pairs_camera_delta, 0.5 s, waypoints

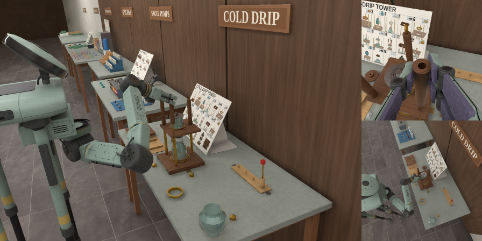R -47 -103 1469, 72 22 66, 61 25 -75, 19. Base. Camera 854, -7 -92 -38

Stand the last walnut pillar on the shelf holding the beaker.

position x=+3 y=+57 z=+23 rotation rx=-0.3 ry=-0.2 rz=+0.4 grip=-10 | base forward=+0 left=+0 turn_left=+0.0
